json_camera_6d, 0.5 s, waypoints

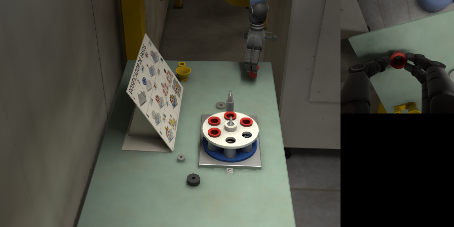R 364 -211 2126, 3 80 59, -37 56 -74, 34, tips 0 -28 175, 15 29 178, -15 29 177. Base. Camera 2009, -3 -80 -60
{"arm": {"position": [0.364, -0.211, 2.126], "rotation": [0.927, 0.198, -0.318, -0.373, 0.561, -0.739], "gripper": 0.034, "thumb": [0.000, -0.028, 0.175], "index": [0.015, 0.029, 0.178], "middle": [-0.015, 0.029, 0.177]}, "base": [0.000, 0.000, 0.000]}

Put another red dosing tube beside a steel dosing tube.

{"arm": {"position": [0.343, -0.183, 2.018], "rotation": [0.898, 0.238, -0.371, -0.440, 0.548, -0.712], "gripper": 0.020, "thumb": [0.000, -0.004, 0.166], "index": [0.015, 0.009, 0.171], "middle": [-0.015, 0.009, 0.171]}, "base": [0.000, 0.000, 0.000]}
